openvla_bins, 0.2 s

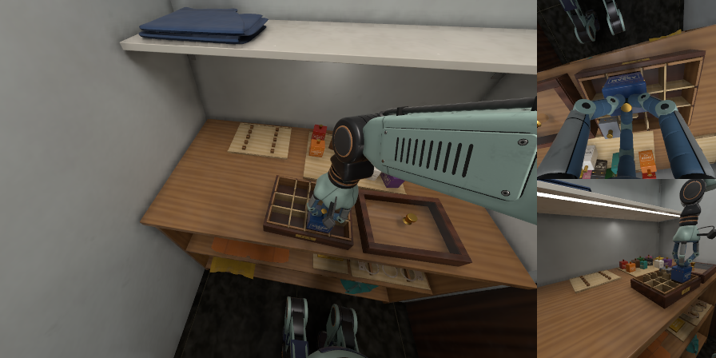R 149 89 484, -1 61 79, -60 -64 49, 8, tips 0 -11 146, 9 6 146, -12 7 146. Base. Camera 560, 0 -62 -78

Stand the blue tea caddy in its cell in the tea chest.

128 130 131 128 128 128 0 128 128 128 128 128 128 128 128 128 128 128 128
